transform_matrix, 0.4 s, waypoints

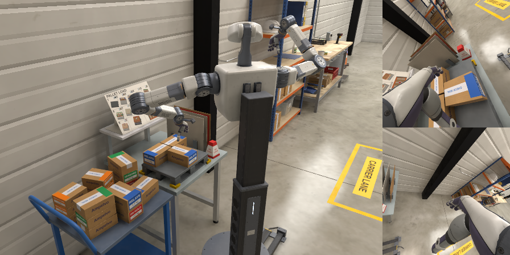R 489 -429 795, 0 0 -100, 100 0 0, 96, tips 15 -12 123, 21 106 124, 4 106 125, -13 107 122, -28 104 102. L 395 250 294, 5 11 -99, -81 58 2, 96, tips 15 28 114, 21 -121 114, 4 -122 115, -12 -122 112, -28 -118 91. Base. Camera -1412 716 1202, 87 -26 -41, -28 -96 -1
right matrix: 0.000 1.000 0.000 0.489 1.000 0.000 0.001 -0.429 0.001 0.000 -1.000 0.795; gripper: 0.096; thumb: 0.015 -0.012 0.123; index: 0.021 0.106 0.124; middle: 0.004 0.106 0.125; ring: -0.013 0.107 0.122; little: -0.028 0.104 0.102
left matrix: -0.581 -0.812 0.054 0.395 -0.805 0.584 0.105 0.250 -0.117 0.018 -0.993 0.294; gripper: 0.096; thumb: 0.015 0.028 0.114; index: 0.021 -0.121 0.114; middle: 0.004 -0.122 0.115; ring: -0.012 -0.122 0.112; little: -0.028 -0.118 0.091
base: 0.000 0.000 0.000

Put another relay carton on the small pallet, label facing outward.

right matrix: 0.000 1.000 0.000 0.489 1.000 0.000 0.000 -0.428 0.000 0.000 -1.000 0.795
left matrix: -0.171 -0.985 -0.001 0.335 -0.978 0.169 0.124 0.340 -0.122 0.022 -0.992 0.238; ring: -0.012 -0.123 0.112; little: -0.028 -0.119 0.091
